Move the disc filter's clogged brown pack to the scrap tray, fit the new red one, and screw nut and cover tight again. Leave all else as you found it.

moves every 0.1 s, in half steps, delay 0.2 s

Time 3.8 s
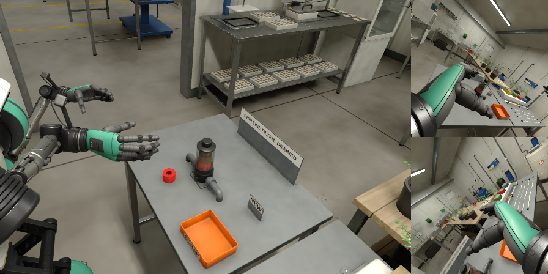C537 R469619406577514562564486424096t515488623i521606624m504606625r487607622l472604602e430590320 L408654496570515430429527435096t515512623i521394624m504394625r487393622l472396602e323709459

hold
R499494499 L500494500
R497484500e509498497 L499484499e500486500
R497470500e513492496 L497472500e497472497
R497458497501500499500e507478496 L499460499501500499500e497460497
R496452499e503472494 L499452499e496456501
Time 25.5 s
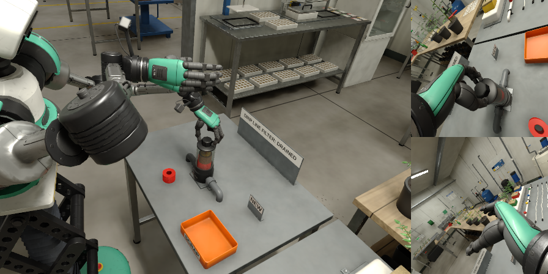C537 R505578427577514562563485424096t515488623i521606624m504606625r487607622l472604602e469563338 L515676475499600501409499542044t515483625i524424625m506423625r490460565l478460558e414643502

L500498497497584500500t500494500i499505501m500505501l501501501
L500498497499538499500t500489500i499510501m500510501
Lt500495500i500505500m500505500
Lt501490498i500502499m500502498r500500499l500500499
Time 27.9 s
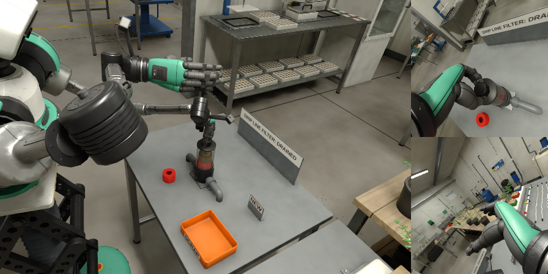C537 R505578427577514562563485424096t515488623i521606624m504606625r487607622l472604602e469563338 L516675475500600500474500403033t513478625i524431625m506431625r490458556l478458551e429643477

L501498501500570500500t501501500i500497500m500497500e462518559
L500500500500598500500t502506499i500493500m500492500r500500502l501500502
L499500501500606497500i500495500r500501506l501501503
L499498501500608497500t501503499m501496500e445500575
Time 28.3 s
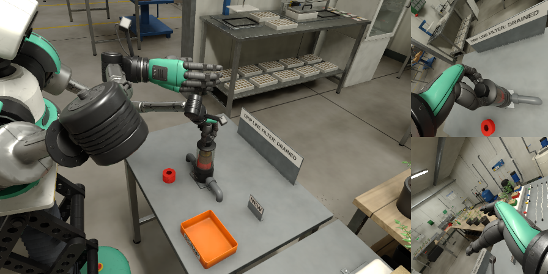C537 R505578427577514562563485424096t515488623i521606624m504606625r487607622l472604602e469563338 L516675475499600500443500418038t514481625i524428625m506428625r490459557l478459552e426645483

L499498501499608499500t500499500m501500500r500500503l500501505
L500498500499608499500r500500502
L500500500499610499500t500498501r500500502l500500504
L500498500497610497500r500500502
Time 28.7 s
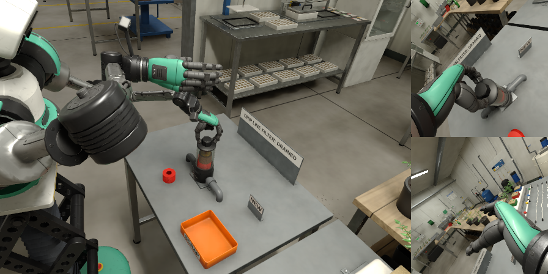C537 R505578427577514562563485424096t515488623i521606624m504606625r487607622l472604602e469563338 L516675475499600501401499484046t515484624i524424625m506423625r490460563l478461557e415646498

L500498500497608497500r500500502
L501498501497608497500
L501498499499608499500r500500501
L500498497497582497500t500494500i500505501m500505501
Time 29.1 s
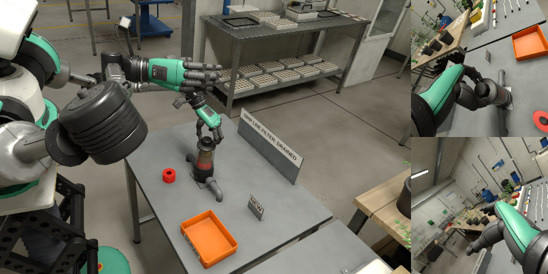C537 R505578427577514562563485424096t515488623i521606624m504606625r487607622l472604602e469563338 L516676475499600501420499560044t515483625i524424625m507423625r490460565l478461559e415640503

L500500497t500489500i500511501m500510501
L500502500500504500500t500492500i500508500m500508500
L499500501501494501500t501490498i499502499m500502499r500500499l501500499
L500500500501470501500t502476493i498507497m499506496r500500497l501500498
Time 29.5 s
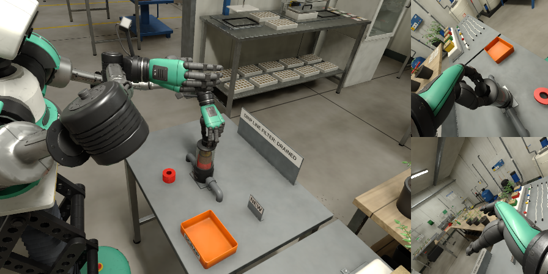C537 R505578427577514562563485424096t515488623i521606624m504606625r487607622l472604602e469563338 L516676475500600500455500589034t515479625i524430626m507430626r490460566l478461559e425633498

L500498500501430501500t504464486i498515495m499513494l501500497
L501496499500402500500t505462484i498518494m499516493r500500497
L501496499499392499500t505459482i497523492m499519492r500500497l500500498
L501496499500390500500r500500497l500500498
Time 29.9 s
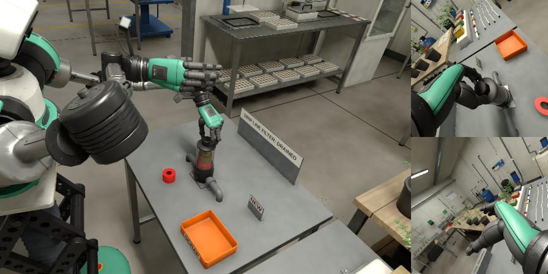C537 R505578428577514562563485424096t515488623i521606624m504606625r487607622l472604602e469563338 L516676476499600501427498569029t515475624i524430625m506431624r490460563l479460557e420637501

L503496497500390500500m500518493r500500497l500500498
L504496499500390500500t506461483i497522493r500500497l501499498
L504496499500390500500t506463485i498520494m501515494l500499498
L504496499500390500500t506466487i498518495m500514495r500499498l500499498
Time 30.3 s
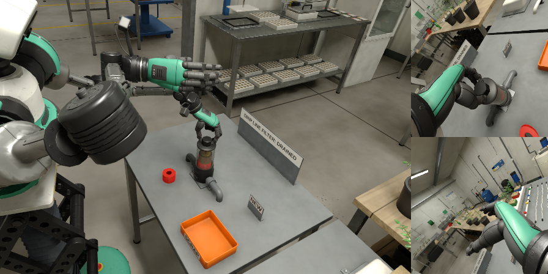C537 R505578427577514562563485424096t515488623i521606624m504606625r487607622l472604602e469563338 L515676475499600500400499496029t513475624i524431625m505432624r490460560l479460555e413643503

L504496499501390501500t506468489i498516496m500513496l500499498
L504496499501392501500t506470490i497514496m499511496
L504498499503392500500t506472491m500510497r499499499
L503498500503416500500t503485496i499507498m500505498r500499500
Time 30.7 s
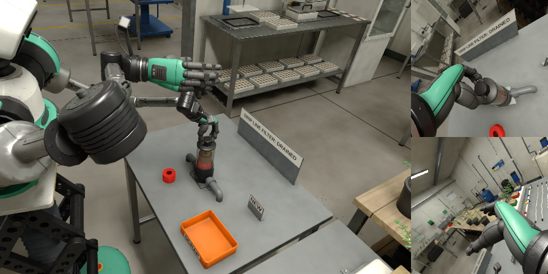C537 R505578427577514562563485424096t515488623i521606624m504606625r487607622l472604602e469563338 L515675475499600499434499425029t513476624i524431625m506432624r490459557l479459552e421646491

Lt501500500i501500500m501500500r500500501l500500501
L503496500500494500500t501501500i501499500m500499500r500501501
L503496500500504500500t501501500i500498500m500499500
L503496500500528500500t501501500i500498500m500498500
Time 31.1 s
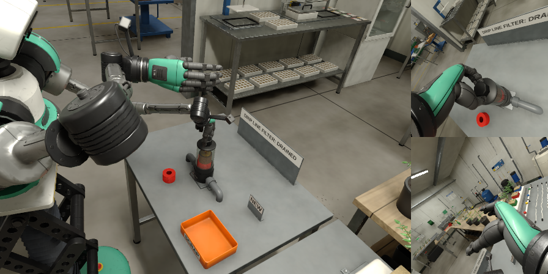C537 R505578427577514562563485424096t515488623i521606624m504606625r487607622l472604602e469563338 L516675475500600500474500403032t512478624i524431625m506431625r490459558l478459552e429643478

L503496500501570499500t501501500i500497500m500497500e461516560
L501498501500598497500t502507499i500493500m500491500r500500502l500500502
L497500503499606499500t502507499i500495500m500492500l500500503
L497500503499608499500t502503500i499498500m500496500r500499504l501502504
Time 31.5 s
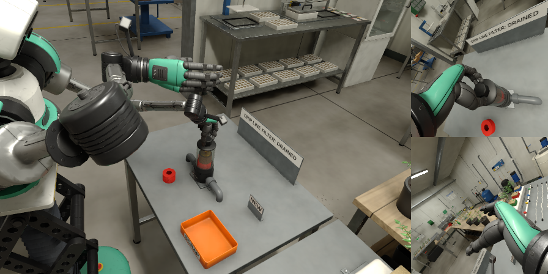C537 R505578427577514562563485424096t515488623i521606624m504606625r487607622l472604602e469563338 L516675475499600500443500418038t513480625i524427625m506428625r490459558l478459553e426644484

L500498500500608497500t501499500m500501500r500500504l500501503e455488566
L501498499499608499500r500500504
L500498500499608499500r500500502l500500502
L500498500497608497500r500500502
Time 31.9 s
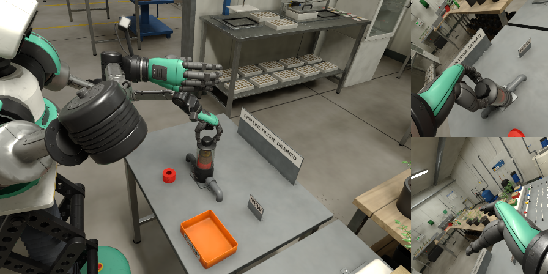C537 R505578427577514562563485424096t515488623i521606624m504606625r487607622l472604602e469563338 L516675475499600501401499484046t515484624i524424625m506422625r490459563l478460557e415645499

L501498501497608497500r500500502
L501498501497608497500
L501500499497608497500l501501501
L501498496497582497500t500495500i500505500m500505500
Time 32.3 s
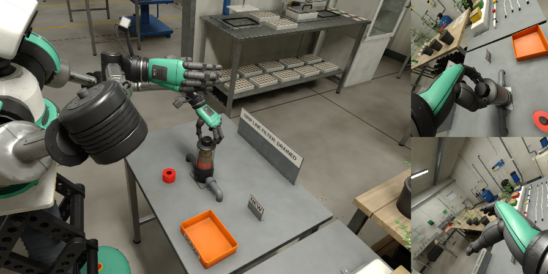C537 R505578427577514562563485424096t515488623i521606624m504606625r487607622l472604602e469563338 L516675475499600501420499560045t515484624i524424625m506423625r490459565l478460559e416639504

L500498497499538499500t500489500i500511500m500510500
L499500501500506500500t500489500m500511500
L499500501500494500500t500497500i500499500m500499500
L500500500501470501500t502482496i499505498m500502498r500500498l500500498
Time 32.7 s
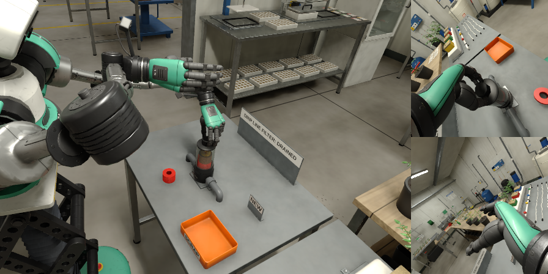C537 R505578427577514562563485424096t515488623i521606624m504606625r487607622l472604602e469563338 L516675475500600500455500589034t515479624i524431626m506430625r490459566l479461559e426632499

L500500500501430501500t504467488i498514495m500511494r500500497
L500498500499402501500t506461484i498519494m499515493l501500497
L499498499500392500500t506463485m499513495r500500497
L500496497500390500500t506460483i497524492m499518494r500500497l501499497
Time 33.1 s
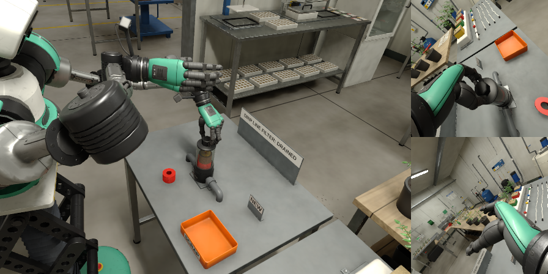C537 R505578428577514562563485424096t515488623i521606624m504606625r487607622l472604602e469563338 L516676476499600501427499569030t514475624i524430625m506432624r490459564l479461558e420636502

L503496497500390500500
L503496497500390500500t507461483r500500497l500500498
L503496497501390501500t507462484i497521493m501515494l500500498
L503496497501390501500t507465486i497519494m501513495r500499497l500500498
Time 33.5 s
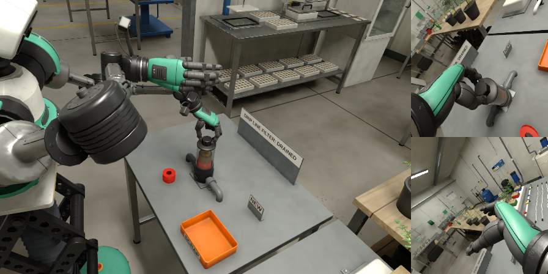C537 R505578427577514562563485424096t515488623i521606624m504606625r487607622l472604602e469563338 L515675476499600500400499496028t513476624i524432625m505433624r490460561l479460555e413642504

L504496499501392501500t507468488i497517495m500511496l500499498
L504496499501392501500t507470490i497516496r499499498
L501496499501390501500t505473491i497516496m500510497r499499498l500499499
L499496496501414501500t506462484i497522492m500515494l500499499
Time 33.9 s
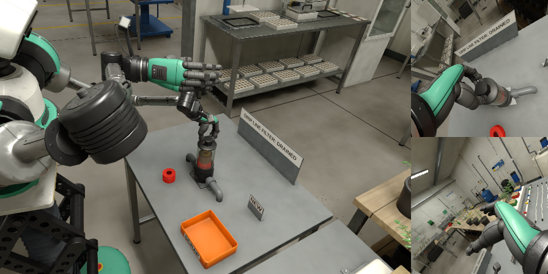C537 R505578427577514562563485424096t515488623i521606624m504606625r487607622l472604602e469563338 L516675475499600499434499425029t515476624i524431625m506433624r491459558l479460552e421645492

L499494496503458500500t505460482i497524491m500516493r500499499
L500492500r500499499
L499490501500498500500
L499490501
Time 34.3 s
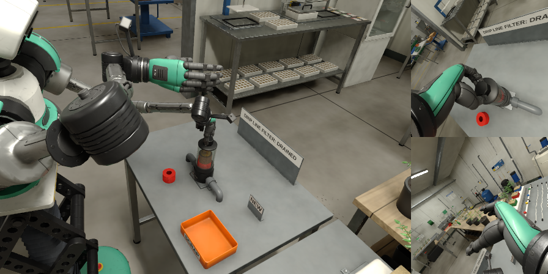C537 R505578427577514562563485424096t515488623i521606624m504606625r487607622l472604602e469563338 L516674475500600500476500403029t516476624i525431625m506433624r490458556l478459551e430641478

hold
hold
hold
hold
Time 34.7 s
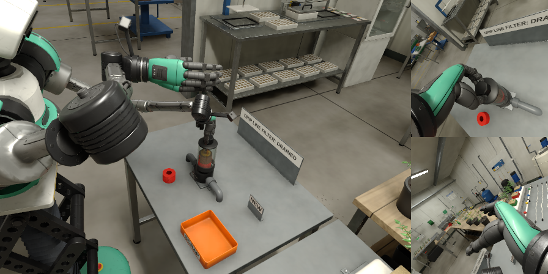C537 R505578427577514562563485424096t515488623i521606624m504606625r487607622l472604602e469563338 L516673475500600500477500403029t516475624i525431625m506433624r490457556l478459551e431641478

L497476500500502500500
L497452500500508500500
L500428500500534500500e498484535
L500414500500560500500e489484555
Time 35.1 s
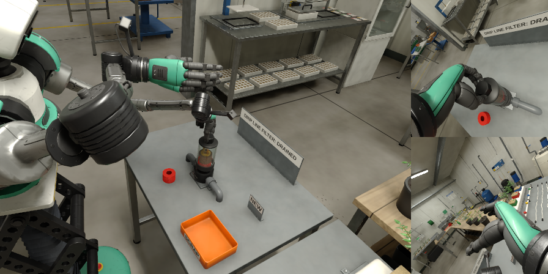C537 R505578427577514562563485424096t515488623i521606624m504606625r487607622l472604602e469563338 L516669475500600500476500403027t515475624i526431625m506434624r490457556l478459551e431640478

L499406501501574499500e485482559
L499410504500572497500e485478553
L505426514499550499500t507462483i495525491m499514494
L511448528500528500500
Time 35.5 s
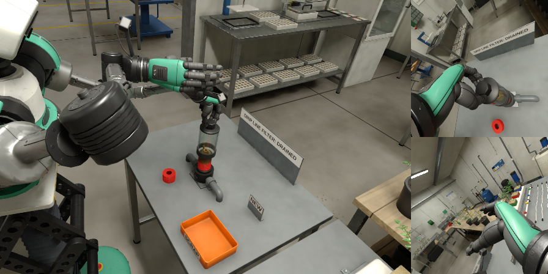C537 R505578427577514562563485424096t515488623i521606624m504606625r487607622l472604602e469563338 L516652475500600500437500423027t515474624i526431625m506434624r490457556l478459551e429637488

L523480553500514500500
L533508577499510499500
L538536591499514499500
L539558598499516499500
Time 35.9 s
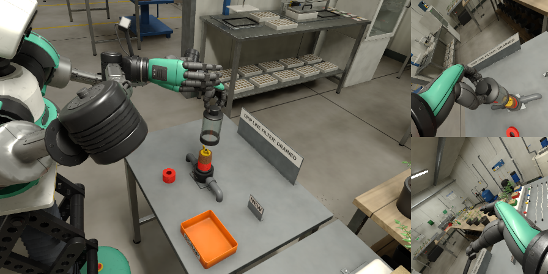C537 R505578427577514562563485424096t515488623i521606624m504606625r487607622l472604602e469563338 L520644484499600500422500437027t516475624i525430625m505435624r490457556l478459551e428632494

L536578595500518500500
L534590584500518497500
L528602567500516497500
L523612553500516497500
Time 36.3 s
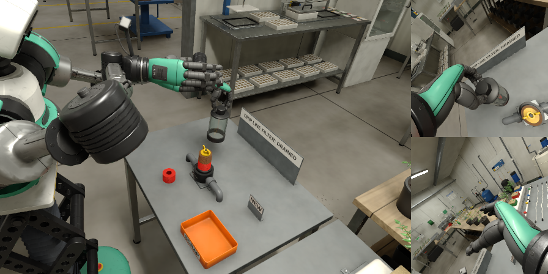C537 R505578428577514562563485424096t515488623i521606624m504606625r487607622l472604602e469563338 L528657504499600500415499448027t516475624i525430625m505435624r490457556l478459551e426632499

L514610534501512499500
L507600519501508499500
L503580506
L500558500
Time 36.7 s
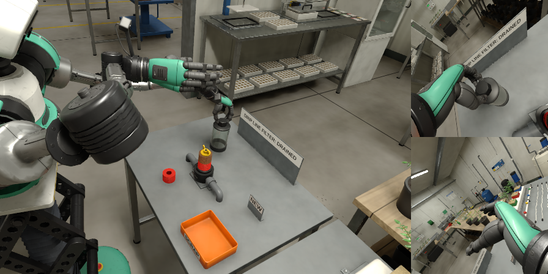C537 R505578427577514562563485424096t515488623i521606624m504606625r487607622l472604602e469563338 L532680514499600500410499457027t516475624i525430625m505435624r490457556l478459551e425634497

L499530496
hold
hold
L499498501
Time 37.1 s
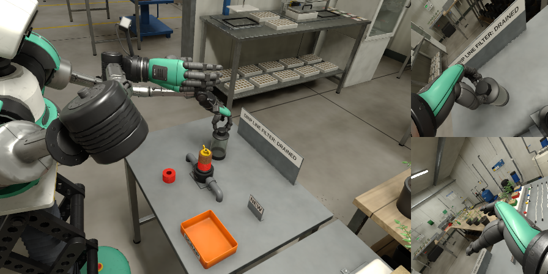C537 R505578427577514562563485424096t515488623i521606624m504606625r487607622l472604602e469563338 L532690515499600500409500459027t516475624i525430625m505435624r490457556l478459551e426636494

L499500501
L500502500
L499506499
L499508499
